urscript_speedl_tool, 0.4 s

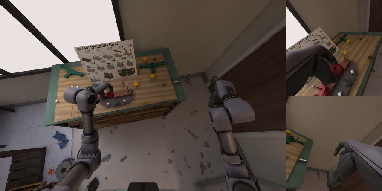R 381 542 252, 8 94 34, 19 -34 92, 31, tips 15 15 109, 24 78 110, 5 43 74, -11 40 66, -27 38 59. L -216 631 259, 21 98 -4, -32 3 -95, 33, tips 15 -21 124, 22 -68 125, 5 -71 126, -12 -43 55, -28 -40 51. Base. Head 0 69. Camera 854, 0 93 36, 100 0 0

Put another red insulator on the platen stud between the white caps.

speedl(in_tool([0.000, 0.000, 0.000, 0.00, 0.00, 0.00]), a=5) # right
rq_move(173) # right
set_thumb([0.000, 0.000, 0.000]) # right
set_index([0.000, 0.000, 0.000]) # right
set_middle([0.000, 0.000, 0.000]) # right
set_ring([0.000, 0.000, 0.000]) # right
set_little([0.000, 0.000, 0.000]) # right
speedl(in_tool([-0.001, -0.002, 0.019, 0.00, 0.00, 0.00]), a=5) # left
rq_move(205) # left
set_thumb([0.000, 0.000, 0.000]) # left
set_index([0.000, 0.000, 0.000]) # left
set_middle([0.000, 0.000, 0.000]) # left
set_ring([0.000, 0.000, 0.000]) # left
set_little([0.000, 0.000, 0.000]) # left
set_base([0.000, 0.000, 0.000])
set_head([0.00, 0.00])
